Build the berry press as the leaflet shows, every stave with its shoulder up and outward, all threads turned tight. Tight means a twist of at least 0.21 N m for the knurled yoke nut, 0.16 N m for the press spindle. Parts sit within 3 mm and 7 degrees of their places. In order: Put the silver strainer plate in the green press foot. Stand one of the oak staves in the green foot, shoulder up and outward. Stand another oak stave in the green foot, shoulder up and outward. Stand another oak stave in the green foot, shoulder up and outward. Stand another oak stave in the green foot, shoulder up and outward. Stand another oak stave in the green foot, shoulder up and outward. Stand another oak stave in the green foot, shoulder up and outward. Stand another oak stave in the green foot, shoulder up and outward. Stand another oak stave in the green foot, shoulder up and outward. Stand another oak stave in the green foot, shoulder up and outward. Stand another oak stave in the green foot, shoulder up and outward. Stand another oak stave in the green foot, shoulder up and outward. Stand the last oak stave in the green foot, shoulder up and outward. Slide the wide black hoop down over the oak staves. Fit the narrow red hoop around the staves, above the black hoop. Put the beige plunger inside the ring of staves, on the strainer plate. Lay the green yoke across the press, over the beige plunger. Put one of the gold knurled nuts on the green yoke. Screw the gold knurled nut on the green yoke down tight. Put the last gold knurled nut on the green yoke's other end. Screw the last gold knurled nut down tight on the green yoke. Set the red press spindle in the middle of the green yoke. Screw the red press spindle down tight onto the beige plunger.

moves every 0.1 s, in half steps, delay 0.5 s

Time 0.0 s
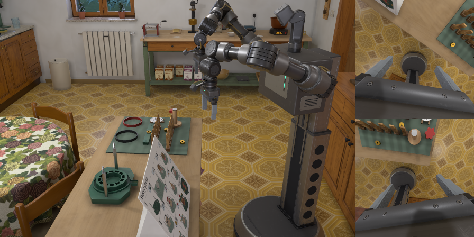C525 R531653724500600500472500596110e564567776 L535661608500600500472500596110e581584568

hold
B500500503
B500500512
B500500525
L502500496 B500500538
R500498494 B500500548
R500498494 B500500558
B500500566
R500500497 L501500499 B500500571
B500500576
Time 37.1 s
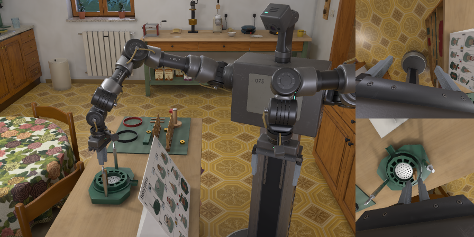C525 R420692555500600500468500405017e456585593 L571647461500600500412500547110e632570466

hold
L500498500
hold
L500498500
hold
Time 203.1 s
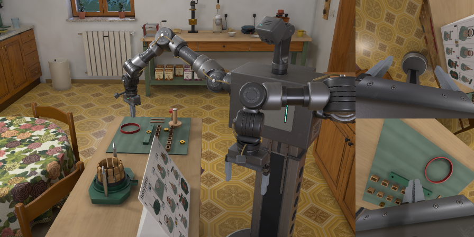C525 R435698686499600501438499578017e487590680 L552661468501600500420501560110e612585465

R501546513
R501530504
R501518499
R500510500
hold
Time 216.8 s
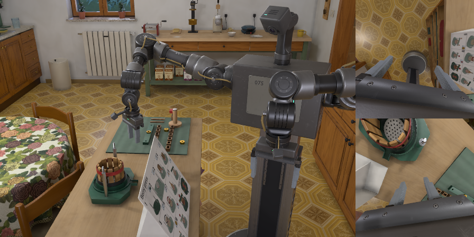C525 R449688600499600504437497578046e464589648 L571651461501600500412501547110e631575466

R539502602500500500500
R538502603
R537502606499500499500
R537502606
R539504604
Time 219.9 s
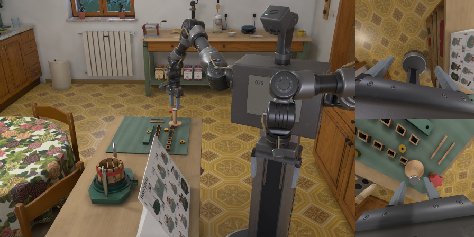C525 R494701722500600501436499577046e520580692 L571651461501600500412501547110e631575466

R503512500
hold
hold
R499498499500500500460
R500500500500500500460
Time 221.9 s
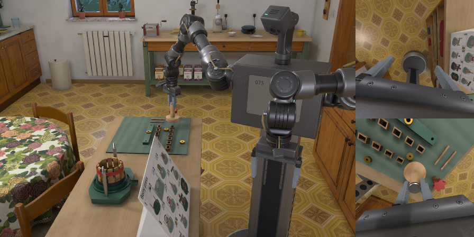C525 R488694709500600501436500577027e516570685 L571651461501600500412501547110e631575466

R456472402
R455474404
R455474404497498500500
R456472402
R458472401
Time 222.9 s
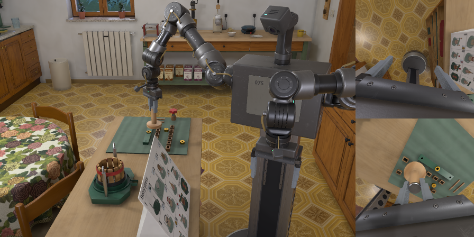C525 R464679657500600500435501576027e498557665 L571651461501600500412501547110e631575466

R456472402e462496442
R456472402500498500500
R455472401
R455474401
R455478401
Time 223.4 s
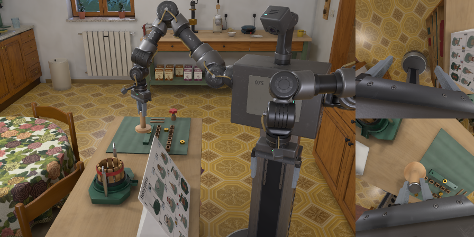C525 R453673633501600500435500576027e489556655 L571651461501600500412501547110e631575466

R455482401e467504423
R455490401e468506416
R455494398
R457498400
R456500405
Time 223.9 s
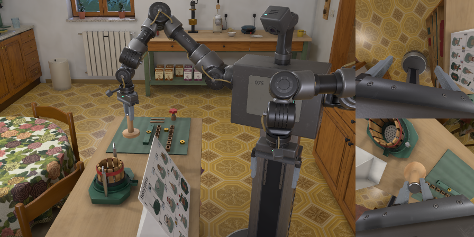C525 R440665604501600500434500575027e477556635 L571651461501600500412501547110e631575466

R465518424
R476534446
R488546471
R494548490
R499538501
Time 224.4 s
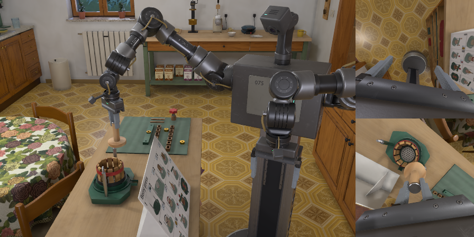C525 R428663577501600500434501575027e469560612 L571651461501600500412501547110e631575466

R501522501
R501510501e499502496
R501504501
hold
hold
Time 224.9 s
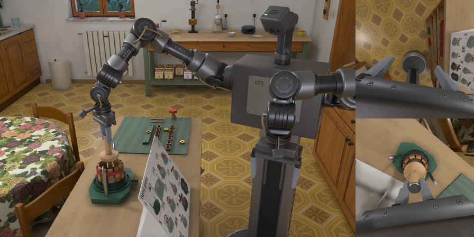C525 R423674567501600500434501575027e464568604 L571651461501600500412501547110e631575466

hold
hold
hold
hold
R503498500
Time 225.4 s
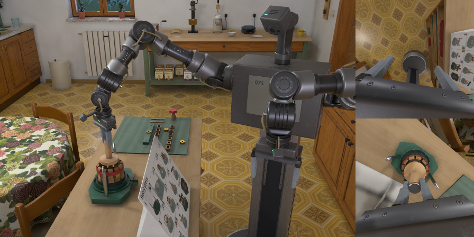C525 R423676567501600500434501575027e463569603 L571651461501600500412501547110e631575466

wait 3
R499510499
R499524499
R500546500
R500562500
R500572500
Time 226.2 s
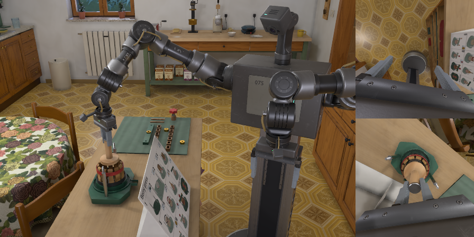C525 R424676567501600500434501575027e463569603 L571651461501600500412501547110e631575466

R500570500
R500556500
R501538499
R503526500
R503522500
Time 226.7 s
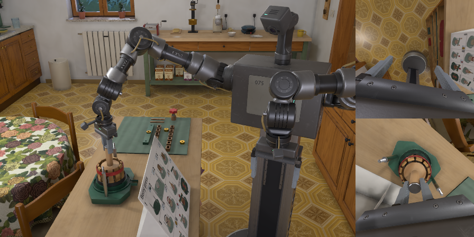C525 R423689567501600500434501575027e459577601 L571651461501600500412501547110e631575466

R501522501
R499518501
R500510500
hold
hold
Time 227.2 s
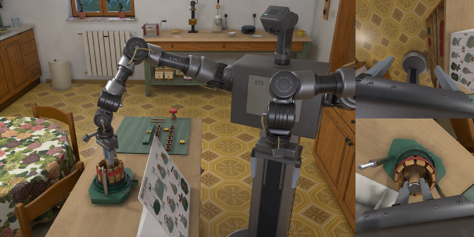C525 R423701567501600500434501575027e456585599 L571651461501600500412501547110e631575466

hold
R500500500500500500513
hold
hold
hold
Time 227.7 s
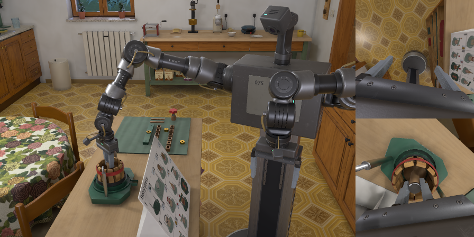C525 R423703567501600500434501575027e456587598 L571651461501600500412501547110e631575466

R501496501
R501486501e506486498
R500472500
R500446500
R501426504500498500500
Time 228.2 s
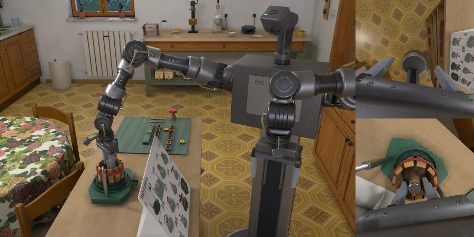C525 R423703567501600500434501575040e456587598 L571651461501600500412501547110e631575466

R509426522500496500500
R512440540500492500500
R519466566500488500500
R521490588500484500500e514474567
R525502601500482500500
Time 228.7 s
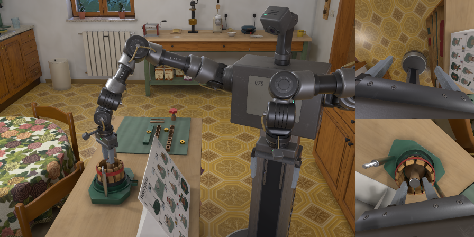C525 R423695567500600500434501575040e457582599 L571651461501600500412501547110e631575466

R528502604501482499500
R530504604501482499500
R528508604501482501500e522486564
R528516604501482501500e522490555
R526522602501482499500e518496548
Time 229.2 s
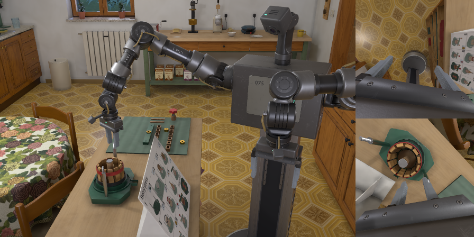C525 R428685586500600499425501567040e463570618 L571651461501600500412501547110e631575466

R526530602501482499500e514502546
R526532602500482500500e513504542
R526532602500482500500
R526532599501482501500
R526532599501482501500
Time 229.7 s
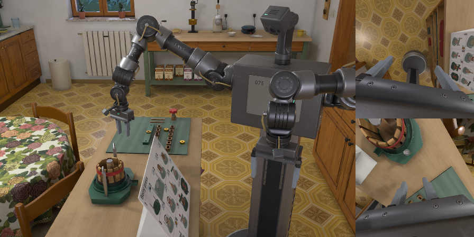C525 R436688613500600499415500553040e468568635 L571651461501600500412501547110e631575466

R526532599500482500500
R525532601500482500500
R525534601500482500500
R526534599501484501500
R528532601503484500500e493532519
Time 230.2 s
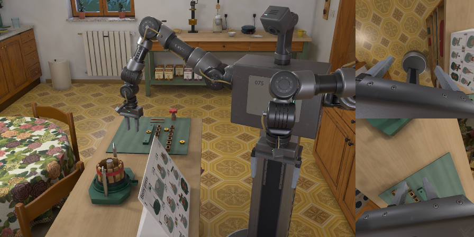C525 R442696638500600500408500539040e471569644 L571651461501600500412501547110e631575466

R526532599500482500500
R526532599500482500500
R524538591500484500500
R522544579501486501500
R514546555501490501500
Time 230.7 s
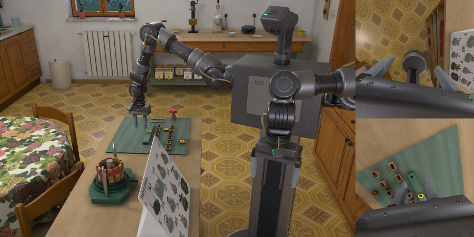C525 R449706667500600500403500523040e471577653 L571651461501600500412501547110e631575466

R508544530
R504534510500498500500
R501522501
R501510501
R503504500
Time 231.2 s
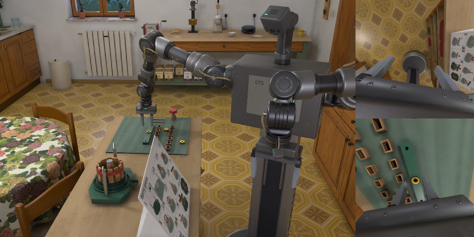C525 R455716689500600499400500509040e469592659 L571651462501600500412501547110e631575466

hold
R500500500
hold
hold
R499508499
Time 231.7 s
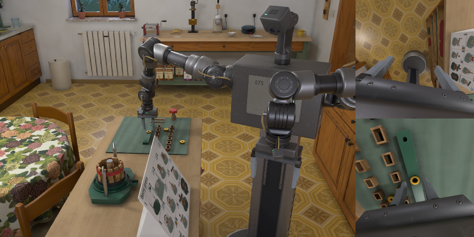C525 R456722691500600499400500508040e468598660 L571651461501600500412501547110e631575466

R497516497
R497528497
R499534499
R501532499
R500522500
R501510501
hold
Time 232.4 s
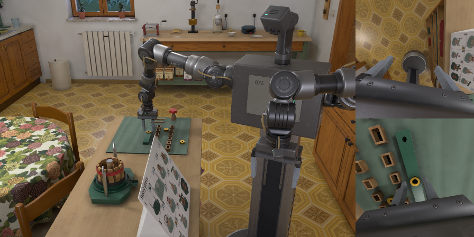C525 R455724690500600499400500508040e467601659 L571651461501600500412501547110e631575466

hold
R500500500500500500460
hold
hold
hold
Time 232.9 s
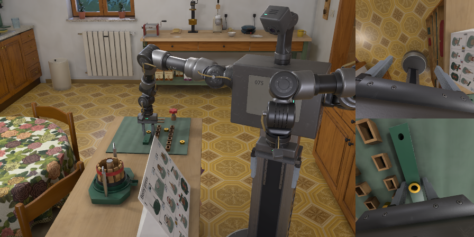C525 R455731690500600499400500508040e466606659 L571651461501600500412501547110e631575466

hold
hold
R499496499
R499486499
R499470499
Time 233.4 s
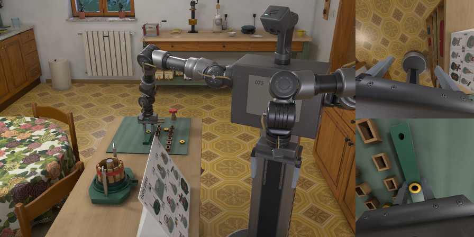C525 R455731690500600499400500508032e466607659 L571651461501600500412501547110e631575466

R501440492
R497414476
R491412447
R482426420
R476440404
R474444401500500500500
R474446401
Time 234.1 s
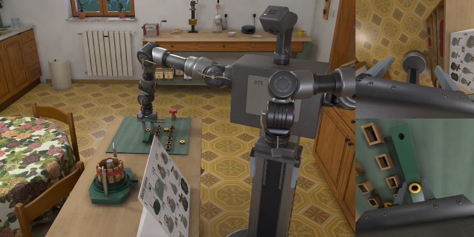C525 R454723689500600500400500508032e468595659 L571651462501600500412501547110e631575466

R476444401
R478444402
R476444401499498501500
R475446399
R476448401e501468456
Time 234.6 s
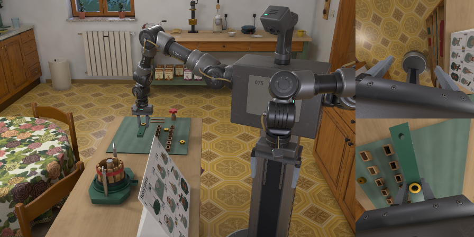C525 R449706667500600500400500508032e471576652 L571651461501600500412501547110e631575466

R476448401
R476450401
R475456396500498500500
R475464396
R474470392e484498442
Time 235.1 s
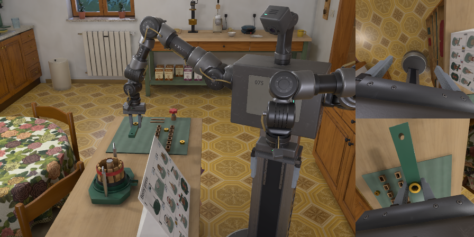C525 R442693641500600500400500507032e473566643 L571651461501600500412501547110e631575466

R474476392e483502438
R474480392e483504435
R474478392497498500500e484506431
R474478392e487506428
R474478392e489508424
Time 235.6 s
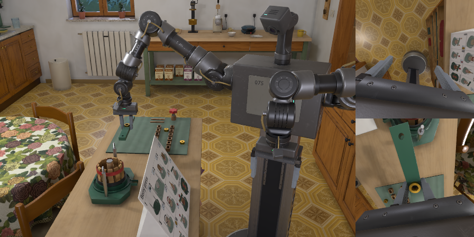C525 R435683614500600501400500507032e470562629 L571651461501600500412501547110e631575466

R477486398e491512423
R479498407
R486516435
R492530467
R496530490
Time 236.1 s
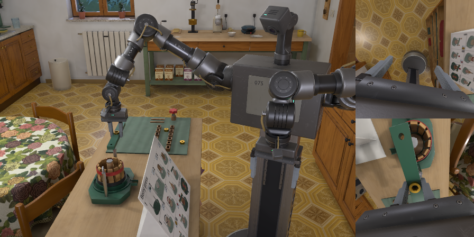C525 R428679585501600500400501506032e466564610 L571651461501600500412501547110e631575466

R500518500
R501506501
R503498500
hold
R503494500
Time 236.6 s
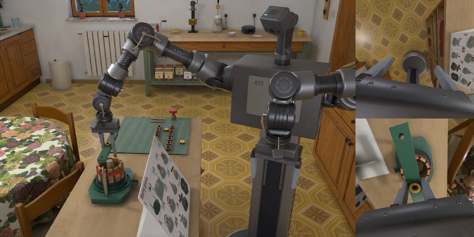C525 R424683567501600500400501506032e463570598 L571651461501600500412501547110e631575466

hold
hold
R501498501501498501500
R503504500
R503506500
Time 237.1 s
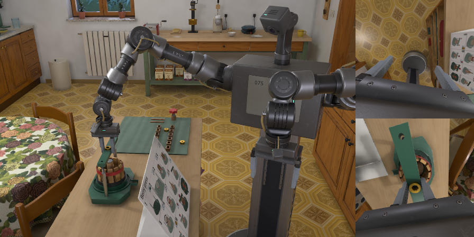C525 R423686567501600500400501506032e462572597 L571651461501600500412501547110e631575466

R503506500
R501506501
R501506501
hold
hold
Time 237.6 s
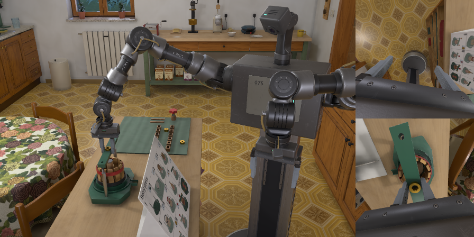C525 R423688567500600500400500505032e461573597 L571651461501600500412501547110e631575466

hold
hold
hold
R504492502
hold
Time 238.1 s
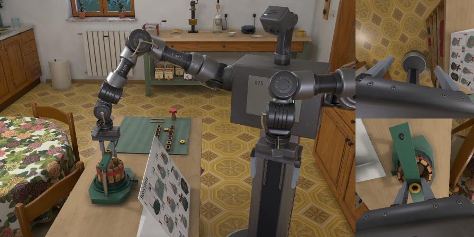C525 R423690567500600500400500505032e461575597 L571651461501600500412501547110e631575466

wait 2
R503498500
R503506500
R501514501
R501516501
R503514500
R504514502500500500512
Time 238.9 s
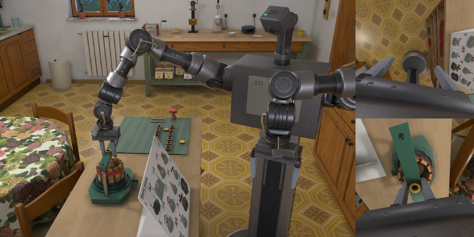C525 R424690567500600500400500505032e461575597 L571651461501600500412501547110e631575466

hold
R501498501
hold
R500500500
R500488500
